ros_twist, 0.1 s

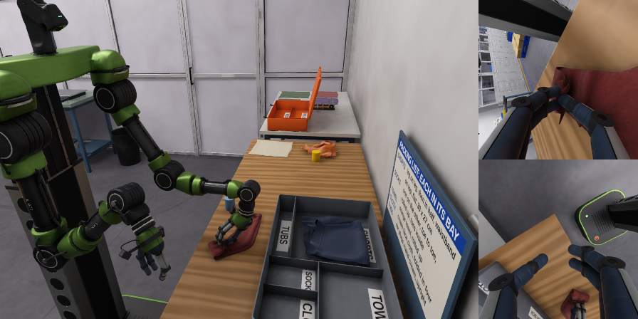R 421 -234 192, 0 0 -100, -91 42 0, 30, tips 0 -24 145, 12 23 147, -12 23 146. L 504 97 40, -62 -48 -62, 49 38 -79, 0, tips 0 8 145, 12 -4 148, -12 -4 146. Base. Camera 839 -819 849, -23 88 -42, 97 24 -5

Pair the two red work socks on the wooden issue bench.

right_twist: {linear: {x: 0.000, y: 0.000, z: 0.000}, angular: {x: 0.00, y: 0.00, z: 0.00}}
right_gripper: {position: 0.030}
right_thumb: {thumb_x: 0.000, thumb_y: 0.000, thumb_z: 0.000}
right_index: {index_x: 0.000, index_y: 0.000, index_z: 0.000}
right_middle: {middle_x: 0.000, middle_y: 0.000, middle_z: 0.000}
left_twist: {linear: {x: 0.010, y: 0.006, z: -0.006}, angular: {x: 0.05, y: -0.08, z: 0.00}}
left_gripper: {position: 0.000}
left_thumb: {thumb_x: 0.000, thumb_y: 0.000, thumb_z: 0.000}
left_index: {index_x: 0.000, index_y: 0.000, index_z: 0.000}
left_middle: {middle_x: 0.000, middle_y: 0.000, middle_z: 0.000}
cmd_vel: {linear: {x: 0.000, y: 0.000}, angular: {z: 0.00}}
